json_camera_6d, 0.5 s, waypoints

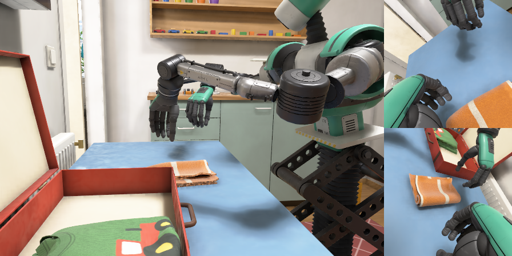R 41 -19 1098, 0 99 16, -53 14 -84, 23, tips 15 28 124, 21 65 125, 4 65 125, -13 66 121, -28 68 109. L -68 21 898, 0 99 13, 30 13 -94, 51, tips 15 -14 124, 21 -80 125, 4 -80 125, -13 -79 122, -28 -83 110. Base. Camera 304, 1 -99 -17
{"right": {"position": [0.041, -0.019, 1.098], "rotation": [0.848, 0.091, -0.522, -0.530, 0.137, -0.837], "gripper": 0.023, "thumb": [0.015, 0.028, 0.124], "index": [0.021, 0.065, 0.125], "middle": [0.004, 0.065, 0.125], "ring": [-0.013, 0.066, 0.121], "little": [-0.028, 0.068, 0.109]}, "left": {"position": [-0.068, 0.021, 0.898], "rotation": [0.953, -0.037, 0.301, 0.303, 0.128, -0.944], "gripper": 0.051, "thumb": [0.015, -0.014, 0.124], "index": [0.021, -0.080, 0.125], "middle": [0.004, -0.080, 0.125], "ring": [-0.013, -0.079, 0.122], "little": [-0.028, -0.083, 0.110]}, "base": [0.000, 0.000, 0.000]}

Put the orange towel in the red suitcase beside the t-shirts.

{"right": {"position": [0.042, -0.019, 1.097], "rotation": [0.848, 0.091, -0.522, -0.530, 0.136, -0.837], "gripper": 0.023, "thumb": [0.015, 0.028, 0.125], "index": [0.021, 0.066, 0.125], "middle": [0.004, 0.065, 0.125], "ring": [-0.013, 0.066, 0.121], "little": [-0.028, 0.068, 0.109]}, "left": {"position": [-0.058, 0.058, 0.946], "rotation": [0.965, -0.037, 0.258, 0.259, 0.016, -0.966], "gripper": 0.056, "thumb": [0.015, -0.012, 0.124], "index": [0.021, -0.082, 0.125], "middle": [0.004, -0.082, 0.125], "ring": [-0.013, -0.082, 0.122], "little": [-0.028, -0.085, 0.110]}, "base": [0.000, 0.000, 0.000]}
